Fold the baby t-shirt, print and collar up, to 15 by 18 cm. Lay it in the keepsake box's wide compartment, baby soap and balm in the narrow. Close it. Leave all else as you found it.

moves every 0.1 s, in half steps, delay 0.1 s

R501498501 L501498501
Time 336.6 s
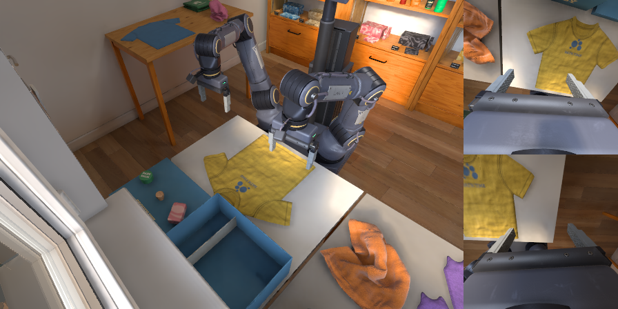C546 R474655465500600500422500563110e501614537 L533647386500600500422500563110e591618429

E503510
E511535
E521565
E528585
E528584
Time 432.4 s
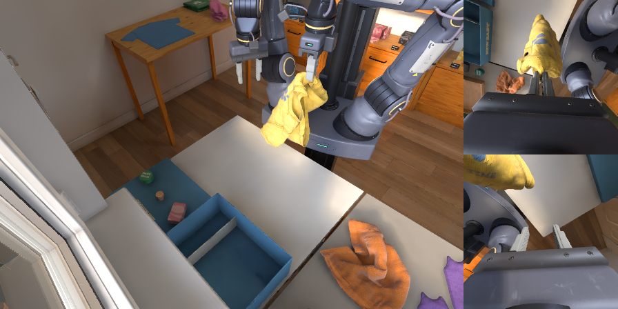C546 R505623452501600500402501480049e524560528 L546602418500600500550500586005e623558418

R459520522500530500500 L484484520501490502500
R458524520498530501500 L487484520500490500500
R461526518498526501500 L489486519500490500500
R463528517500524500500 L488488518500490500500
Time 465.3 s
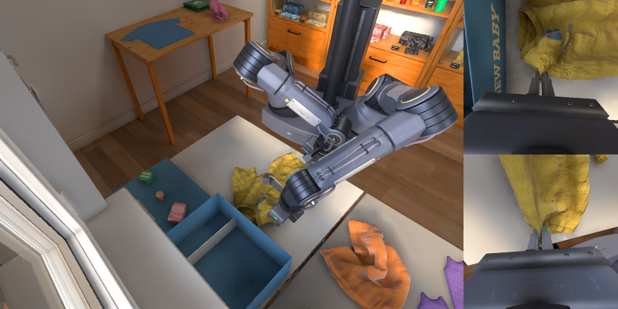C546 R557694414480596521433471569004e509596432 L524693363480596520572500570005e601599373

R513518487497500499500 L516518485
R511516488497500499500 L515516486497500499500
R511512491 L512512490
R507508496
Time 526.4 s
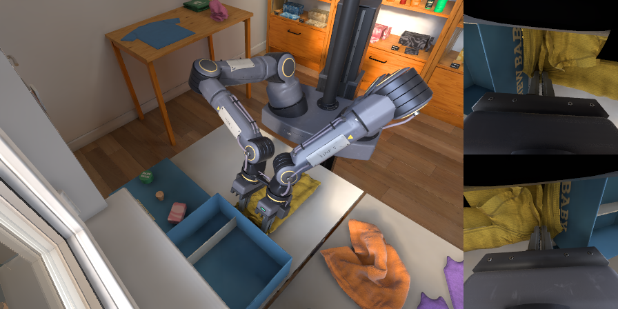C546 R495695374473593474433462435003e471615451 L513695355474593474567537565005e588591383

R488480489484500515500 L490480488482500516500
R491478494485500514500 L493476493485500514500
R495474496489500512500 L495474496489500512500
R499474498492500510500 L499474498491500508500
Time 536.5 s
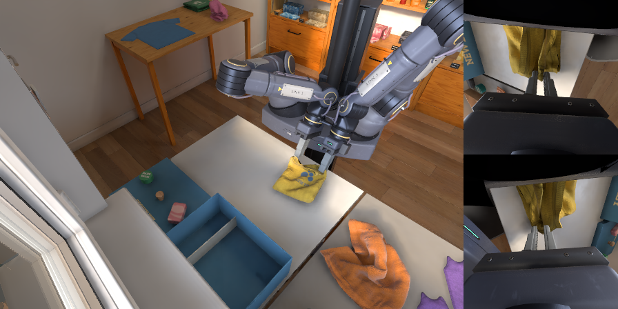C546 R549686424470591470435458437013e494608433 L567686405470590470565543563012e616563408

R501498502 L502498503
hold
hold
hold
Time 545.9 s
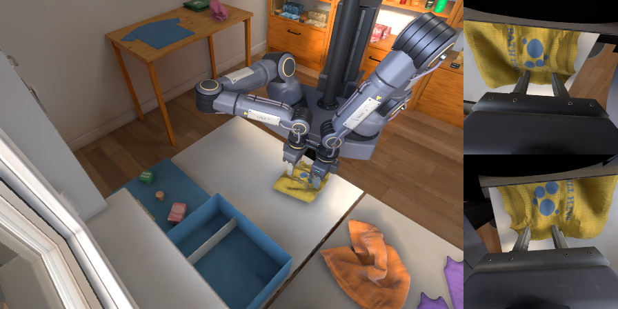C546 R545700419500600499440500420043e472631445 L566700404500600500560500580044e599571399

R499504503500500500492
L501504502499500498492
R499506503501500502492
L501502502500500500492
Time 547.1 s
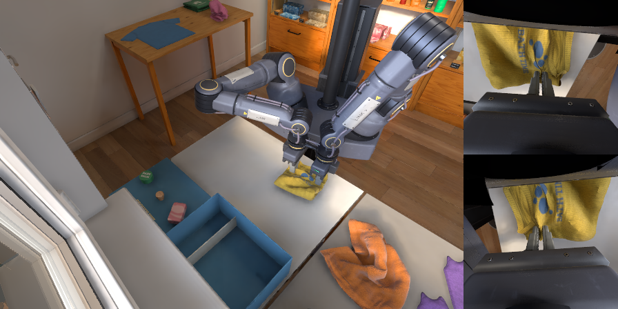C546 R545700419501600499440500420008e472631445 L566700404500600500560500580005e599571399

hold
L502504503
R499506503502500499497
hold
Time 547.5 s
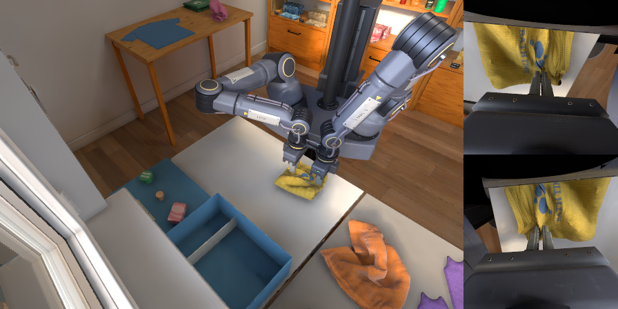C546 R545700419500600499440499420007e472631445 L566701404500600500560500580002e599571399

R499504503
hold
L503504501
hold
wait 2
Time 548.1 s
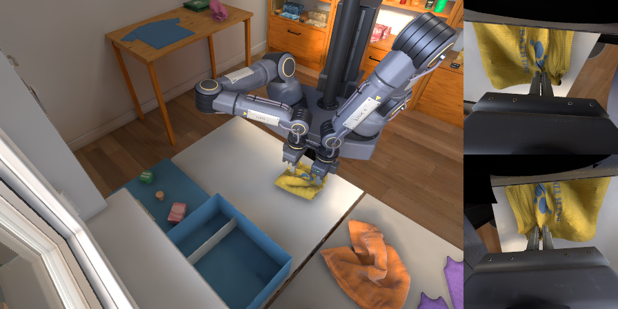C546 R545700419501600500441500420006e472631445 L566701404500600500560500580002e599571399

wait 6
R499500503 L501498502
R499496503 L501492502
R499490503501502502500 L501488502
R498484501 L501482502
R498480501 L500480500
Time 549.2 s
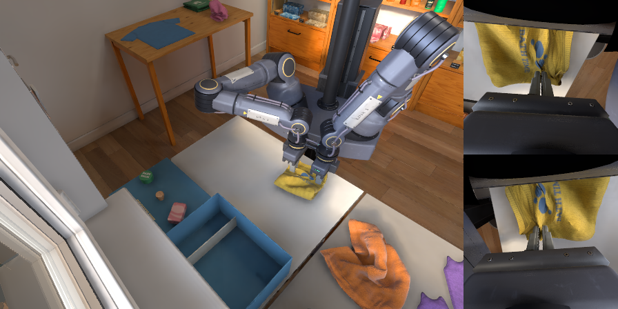C546 R545699419501600500440500420006e472630445 L566699404500600500560500580002e601570399

R498480501 L500480500
R500484500 L500482500
R499488498499500503500 L502486499499498498500
R500492500 L500492500
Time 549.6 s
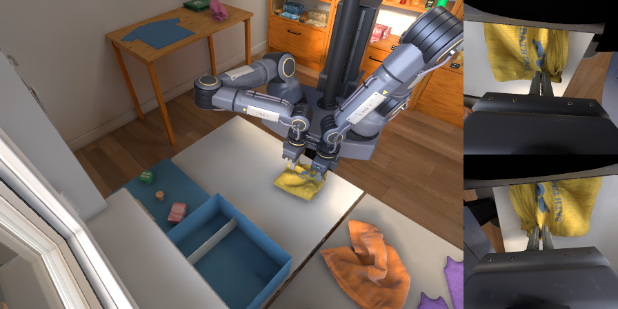C546 R545695419500600500440500420006e472627446 L565695403500600500560500580002e605569400

L500496500500500500500
hold
L501500502
hold
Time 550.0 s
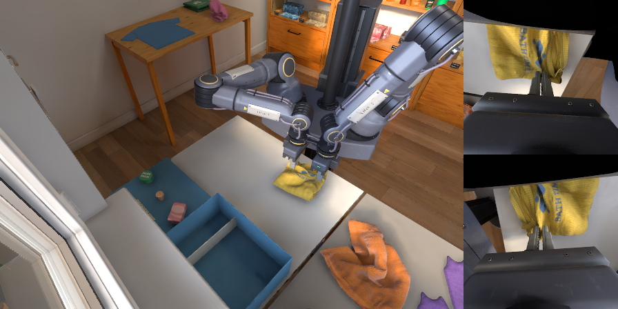C546 R545694419499600500440499420006e473626445 L565694403500600500560500580002e606568401

hold
L501500502
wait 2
R497490499 L499490498
R494478494e493498507 L495478496
R491468489e494492509 L492470491
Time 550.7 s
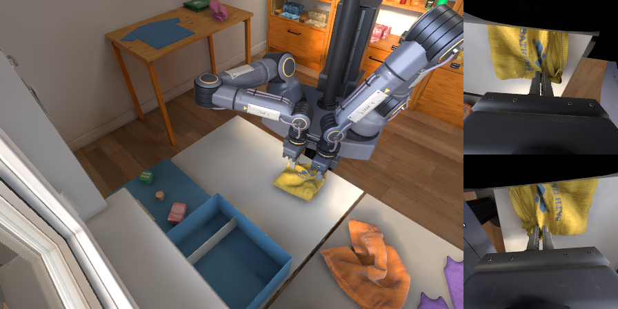C546 R544693418499600500440500420006e473626445 L565693403500600500560500580002e606568401

R490468488 L490468488
R487468484 L489468483
R485470481500500500500 L485470481
R483474478 L483476478
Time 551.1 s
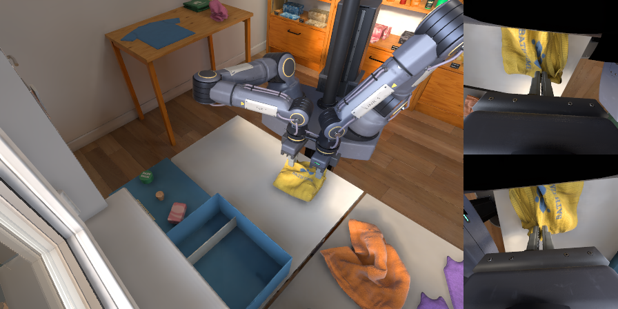C546 R542687415499600500440500420006e472623447 L563687400500600500560500580002e611567402

R479482475499502498500 L481484474
R475492469 L477492467
R469500463500500500500e493512504 L471500462
R471506462e496514500 L471508462
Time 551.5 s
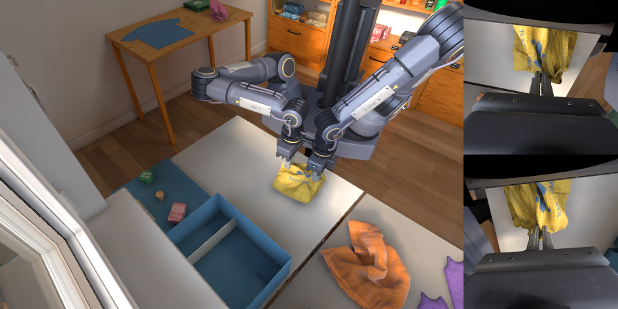C546 R536684408500600500440500420006e470622449 L557684392500600500560500580002e610568400

R474512467e496514500 L476512466
R490520488e499514498 L491520487
R505526508e500518496 L505526508
R519530526 L519530526
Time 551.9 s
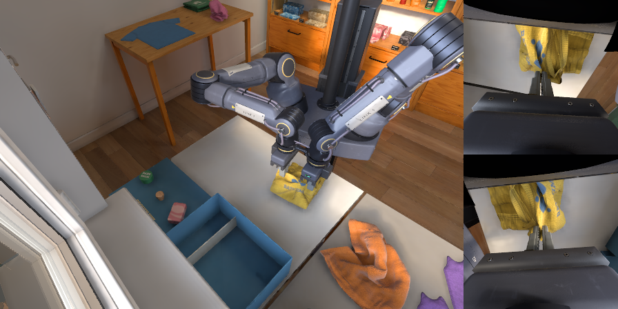C546 R534688404500600500440500420006e470626449 L554688389500600500560500580002e606571396

R523528533 L522526531
R523524533 L523524533
R523518528 L522518531
R515518519 L516518521
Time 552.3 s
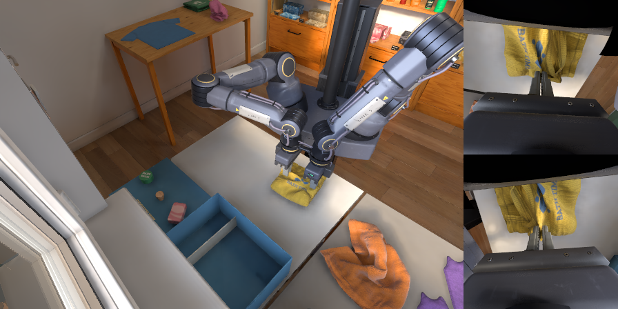C546 R538693410500600500440500420006e470627448 L558693394500600500560500580002e604571397

R506520510 L507522507500502500500
R501524502 L503524501
R500522500e499520498 L500522500
R501514502
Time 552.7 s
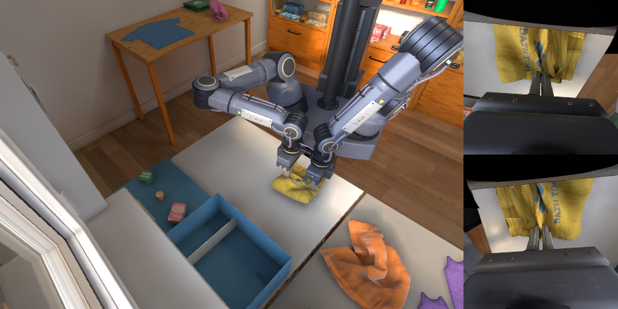C546 R539697411500600500440500420006e470629447 L560697396500600500560500580002e602572396

L501504502
hold
hold
hold
R499502498500500500535 L500502500500500500539
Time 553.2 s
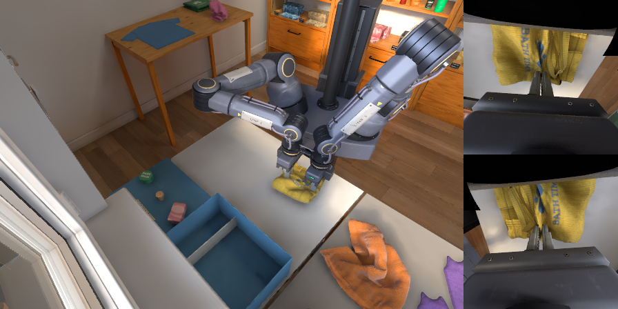C546 R539699411500600500440500420006e470631447 L560699396500600500560500580002e600573396

R499506498 L499504498500498500500
R499506498
hold
hold
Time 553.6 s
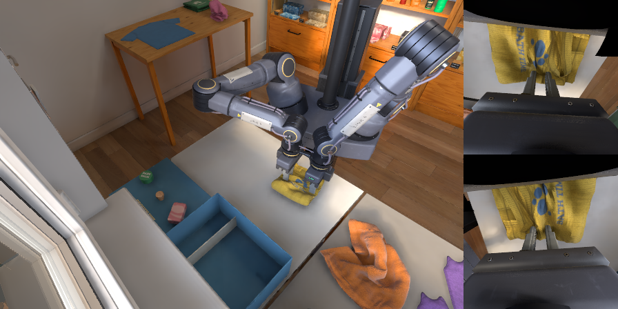C546 R539699411500600500440500420025e470631447 L559699395500600500560500580025e600573395

hold
hold
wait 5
R499488503498500501500 L501488502
R500476504 L502476503498502501500
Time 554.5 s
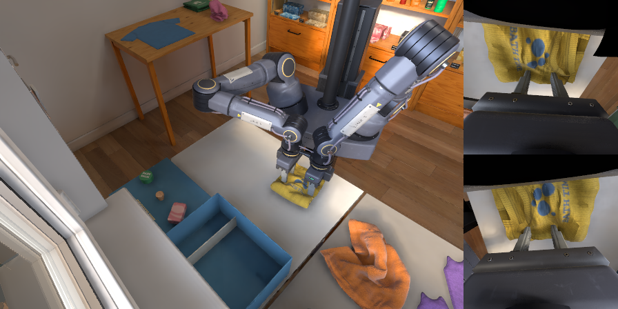C546 R539699411500600500440500420041e470631447 L559699395500600500560500580041e600573395

R504468507497500502500 L506470506497502502500
R509470511495500503500 L508470509495500503500
R516472521492500505500e505482497 L515472519493500507500
R521478529489500509500 L521478529489500509500
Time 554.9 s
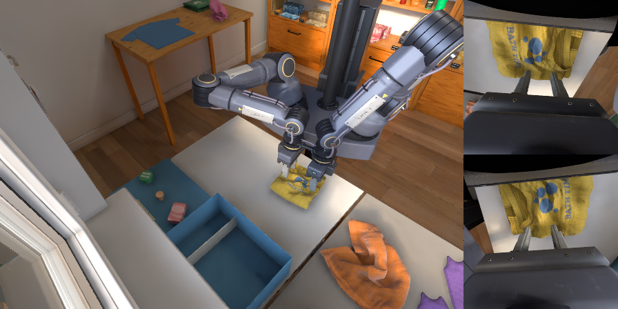C546 R540693412498600497440497420041e471627447 L560693397498600497560503580041e604570399

R523488533489500509500 L524488534491500508500
R522498531492500505500 L522498531492500505500
R519506526493500504500 L519506526493500504500
R516508521495500503500 L516508521495500503500
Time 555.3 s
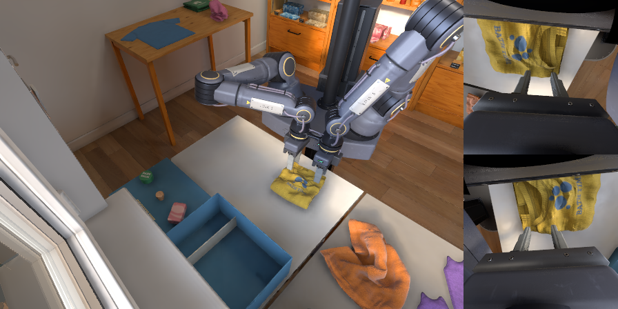C546 R544692419493599490440488421041e473623445 L565692403493599491560512579041e607565406

R510506512 L509506511497500502500
L503502505
hold
hold
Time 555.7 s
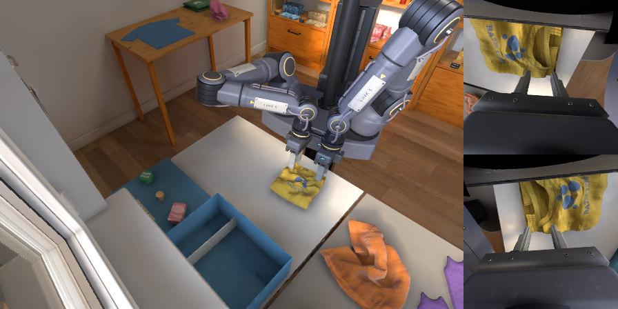C546 R546693420492599488440486421041e475622443 L566693405491599489560514579041e604563410

R501502502500500500538 L501504502500500500538
R500508500 L500508500502500499500
R499512498503500501500 L500512500
R499514498e496518498 L498514501502500499500
R500512500502500499500 L498512501502500499500
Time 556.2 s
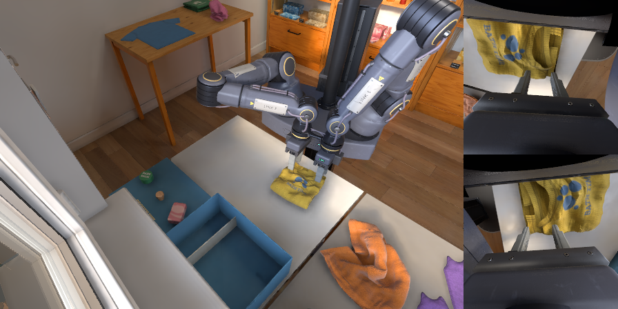C546 R545694420492599489440486421054e475623443 L566694405492599490560513579044e602564409

R500510500502500499500 L500510500502500499500
hold
hold
hold
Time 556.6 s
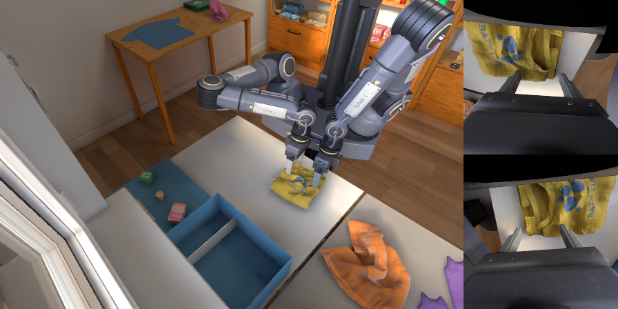C546 R545696420492599491440488421079e475626443 L566696404493599491560512579079e600566408

R501500502 L500500500
R501506502 L500506500
R501514502 L500514500
R500520500 L497518499
R500522500 L496520498
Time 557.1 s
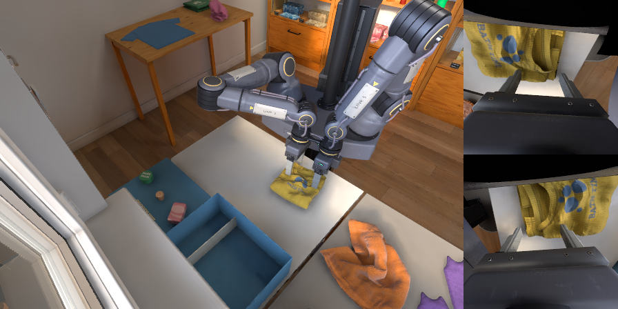C546 R545698420492599491440488421079e475627442 L566698404493599491560512579079e598566408

R500520500 L499520498
R500518500499498498500 L500518500
R500516500 L500514500
R501512502500500500500 L500510500
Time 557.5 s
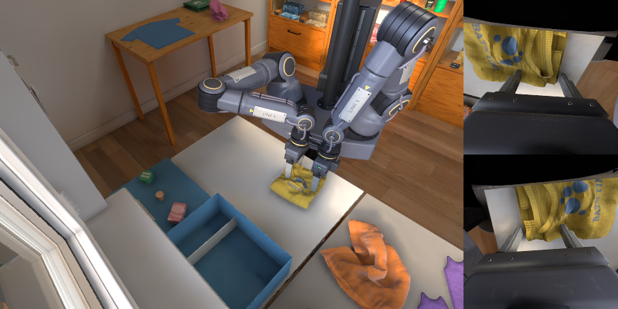C546 R545701420493599490441488420079e475628442 L566701404493599491560511579078e592568407

R499508503 L500506500
R501504502 L500500500497498502500
L500498500
hold
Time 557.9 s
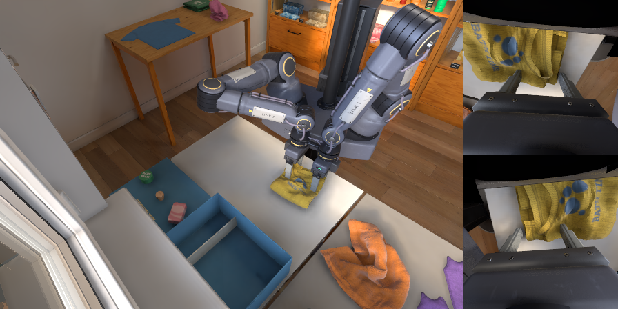C546 R545701420494599491441489420079e475628442 L566701404494599492560510580079e594569406

R501504502
hold
hold
L500502500
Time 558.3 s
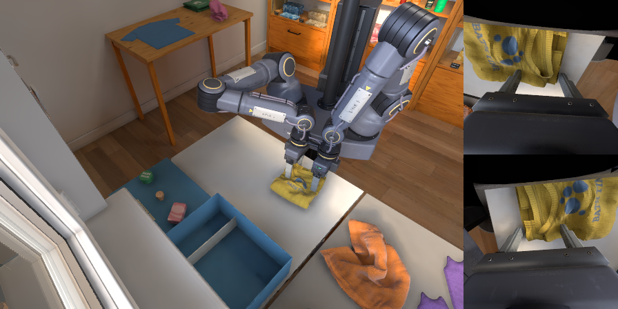C546 R545701420493599491441489420079e475628442 L566701404493599491560511580079e593568407

hold
hold
R501504502498500501492 L500502500498500501492
R498504501497500502500 L499502498
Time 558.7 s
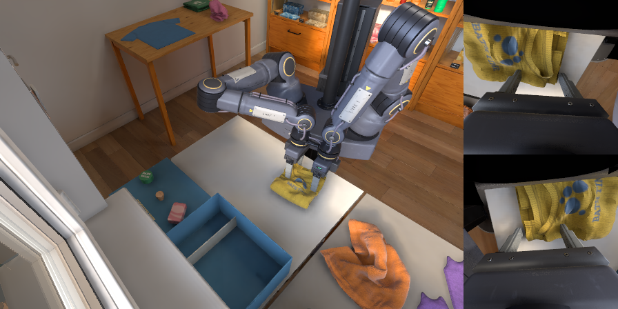C546 R545701420493599491441488420079e475628442 L566701404493599491560511580079e593568407

R497504499495500503500 L498504497
R496504498494500506500 L497502495495500503500
R496504493491500508492 L492500491491500508492
R495506492488500510500 L490500488488500510500
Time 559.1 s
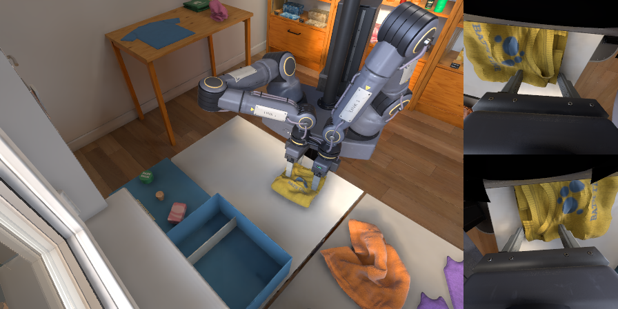C546 R545701420491599488441485421067e475627442 L566701404493599490560512579067e593568407

R495506492487500509492 L491502489487500509492
R495506492488500508500 L491500489488500508500
R492506491492500505492 L486496483488500508492
R492506491494500506500 L486492483
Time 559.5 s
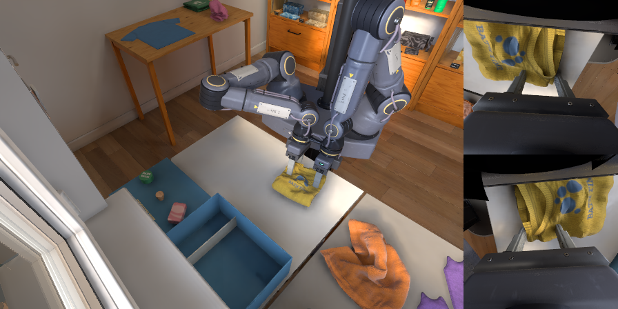C546 R545700420487598482442478422054e477626440 L567701405489598486559518579054e582566423

R495504492496500505492 L485488484492500505492
R495502492 L494490494
R497502495495500503492 L497494499497500502492
R499502498 L500498500498500501500
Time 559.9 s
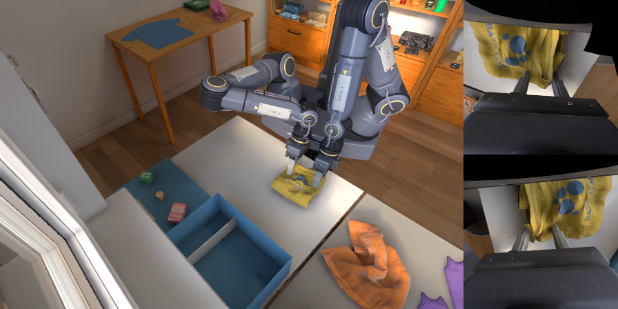C546 R544701419486597481442477422039e478625440 L565700403487597482558522578037e577567433

R501500502498500501492 L500502500500500500492
R503502501 L500504500
R503502501500500500492 L500504500500500500492
hold
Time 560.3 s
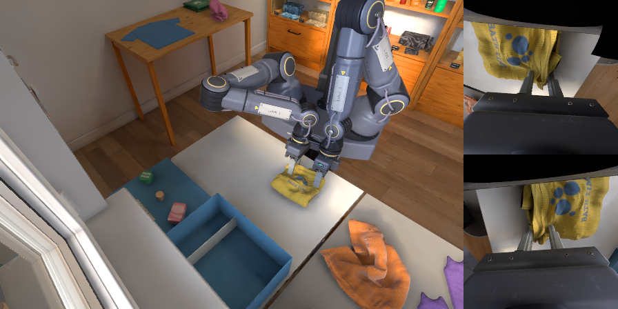C546 R544701418485597480442475422025e478625440 L564700402487597482558522578021e575568434

R501502502500500500492 L501500502500500500492
hold
R502504503500500500492 L501500502500500500495
hold
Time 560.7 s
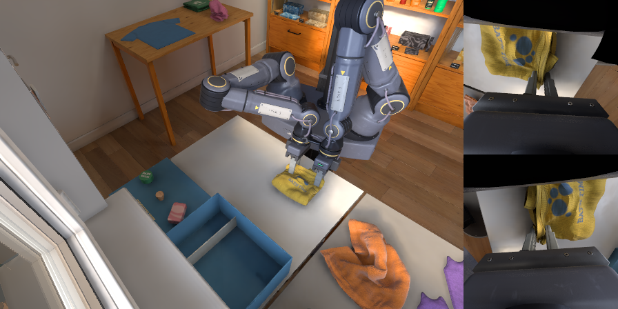C546 R544701418485597480442475422015e478625439 L564700402487597482558522578010e575568435

R500504504502500499494 L501502502500500500496
hold
hold
hold
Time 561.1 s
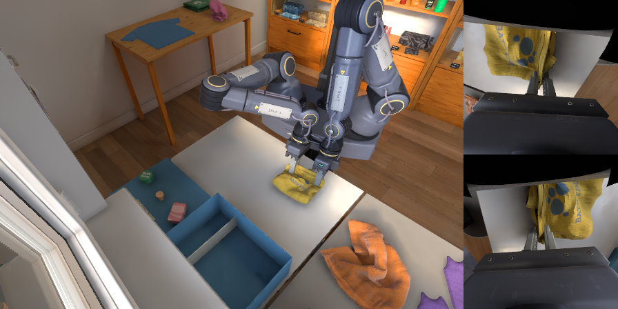C546 R544700418485597479442475422013e478625440 L564700402486597482558523578009e575568435

R500506504502500499495 L502502503500500500497
R500504504
R499496503 L502496503502502499500
R498488501503502498500 L501486502
R496478498505502497492 L498476497500500500497
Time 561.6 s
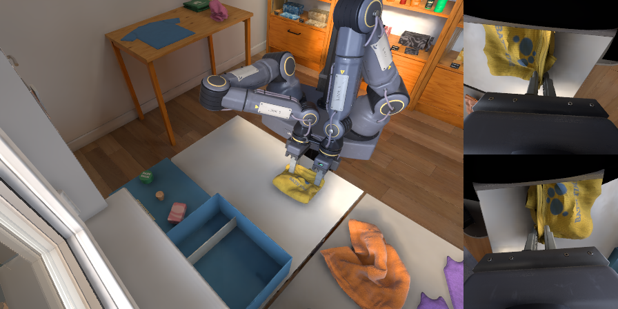C546 R544699418486597480442475422011e478624440 L564699403487598482559522578008e580566430

R494470494505502497500 L497468492
R492466491503502498496 L495464489499502498500
R490464488e491484515 L492464488
R489466486e493486514 L490468488500502500500
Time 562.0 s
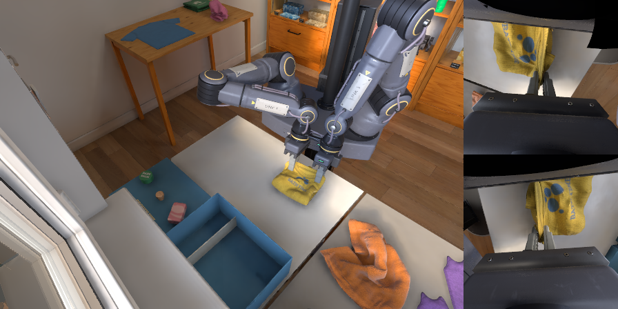C546 R543694417487598482441478422010e476621443 L564694401487597482559523578008e597563416

R489470486500502500500e493490512 L489470486
R491476487 L489476486500502500500
R494482490 L491482487
R496490493 L495490492
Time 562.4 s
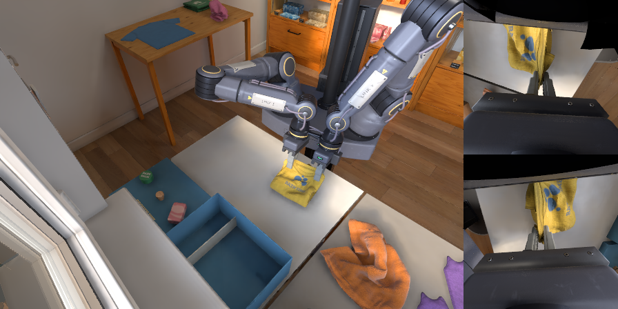C546 R541688414487598483440478423010e475618445 L561688398487597482560522577008e606562412

hold
hold
hold
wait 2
L501498502
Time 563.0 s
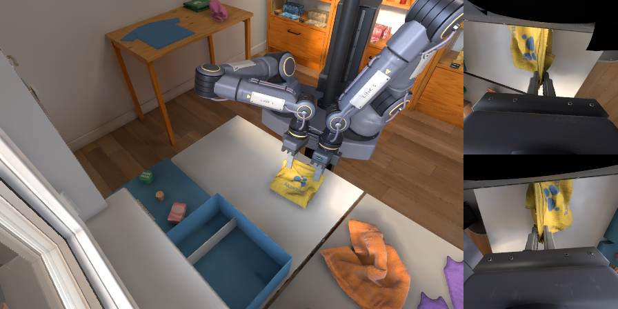C546 R540687413487598483440478423010e474617446 L560687397487597482560522577008e608562412

hold
R500490500501502502500 L499490498
R497476495 L496478493498502501500
R492464488498502501500 L492466488
R489456486497502502500 L489458483499502503500
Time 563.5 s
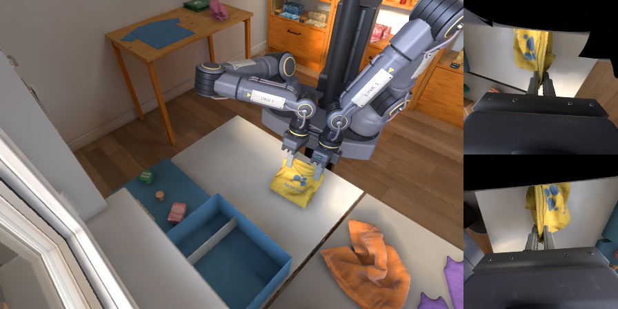C546 R539683411486598483440478423010e475614447 L559683395486597482560523576008e612561412

R487452484e499480513 L485454481499502503500
R486448478497502502500e500480512 L485450476498502501500
R484446475497504502500e502478511 L484446475498502501500
R482442471498504504500e503470512 L481442470497504502500
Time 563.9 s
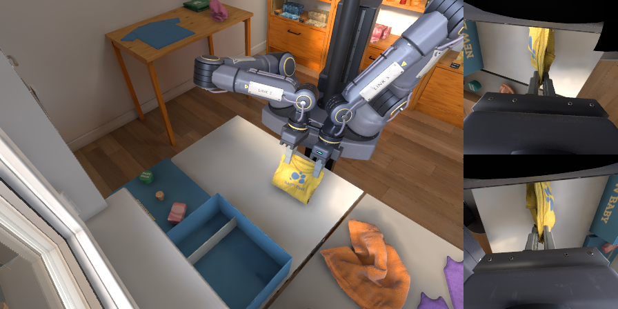C546 R536674407485597481439476425010e474611449 L557674391485597481561524575008e618560413

R482442469498504504500e505474508 L478442466497504502500
R480438465495504503500e505476508 L475440461496504505500
R476434459493504504500e507476507 L474436455494504506500
R472432454494504506500e512474504 L472432449493504504500
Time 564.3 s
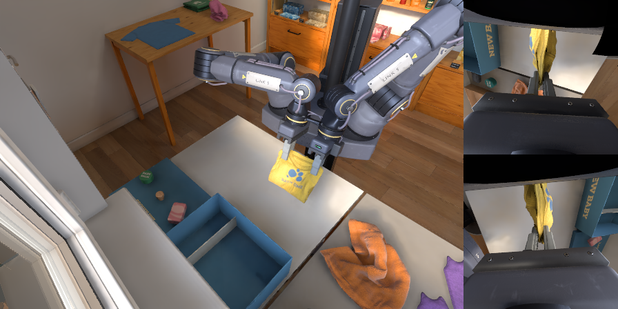C546 R532661400482596479437473427010e475605451 L552661383482596479563528573008e623560414

R472436449494506506500e514476500 L468436447493504504500
R469440444494506506500e515480497 L465440442494504506500
R465448442493504507500e513488494 L461448439494504506500
R458456439491504508500e512492492 L458456434493504507500
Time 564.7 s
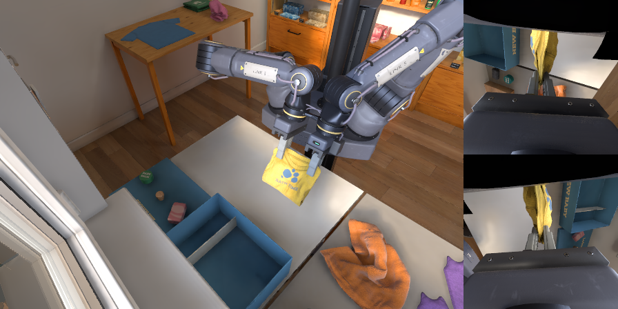C546 R526648389478595477436468430010e478600451 L545648371478595476564533570008e624560413

R455464434491504508500e512494490 L453464430491504508500
R449468428491504508500e515498486 L448468426491504508497
R448472426491504508500e515502483 L444472424491504508500
R442476425489504509500e516506480 L440474422489504509500
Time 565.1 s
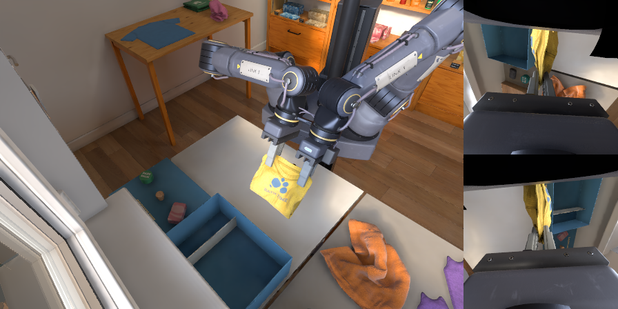C546 R516641374472592472436461434010e481599449 L534641356472592472564539566008e618563408

R441482426489504509500e515508479 L440482425489504509500
R440490429489504509500e513512480 L437488429489504509500
R440498432488502510500e512514478 L438496430489502509500
R438504433489502512500e510518479 L438502433489500512500
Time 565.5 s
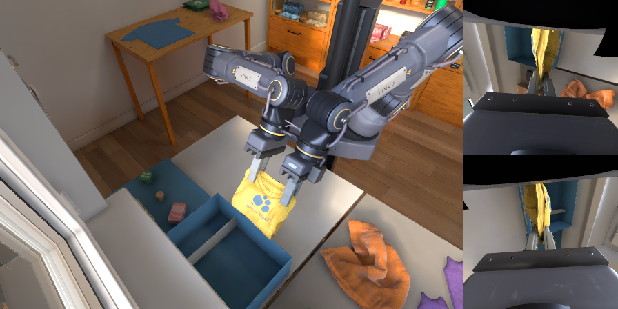C546 R503638359466588468437453438010e484601445 L521638340466588467563547562008e608568400

R438510433489502512500e511522476 L438508433489500512500
R440514436488500510500e511524476 L440514436488502510500
R443516441488500510500e509526480 L442516442489502509500
R448518448489500509500e509526480 L446516449490500511500
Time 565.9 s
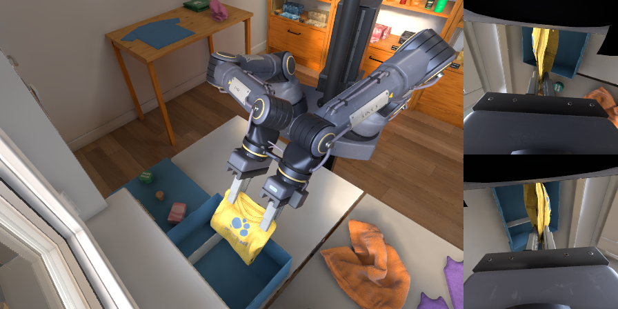C546 R490641345460583462441444442010e487605440 L508641326460583461560556558008e598577392

R451522453489500509500e508526478 L451520453490500511500
R457530459489500509500e504530483 L457528459489500509500
R463534464489500509500e503532482 L463534464489500509500
R468538468491500508500 L466538469491500508500
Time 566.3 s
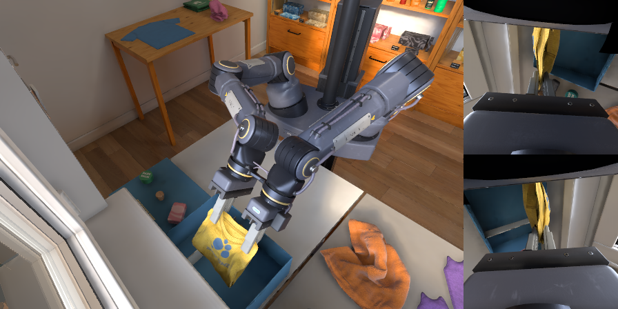C546 R480646335454578456444437446010e488610436 L498646316455578456556563554008e589586387

R470540472493500507500 L470538472491500508500
R472540475493500507500 L475538476493500507500
R480538480493500507500 L480536480494500506500
R483532485494500506500 L482532483494500506500
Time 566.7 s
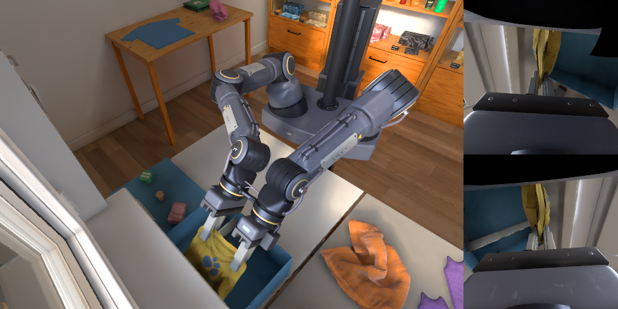C546 R474655329451573453448432449010e489616434 L492655310451573453553568551008e583594384

R489522490496500505500 L486522490
R493508497
L501498502
L502496503498500501500
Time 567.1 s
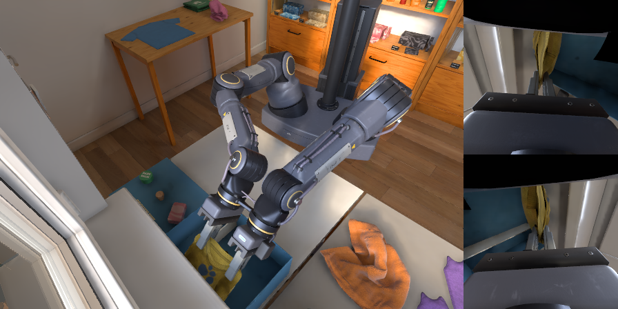C546 R472659326449571451449429450010e489619433 L489659308449571451551570550008e581599383

L501498502
L501498502
hold
hold
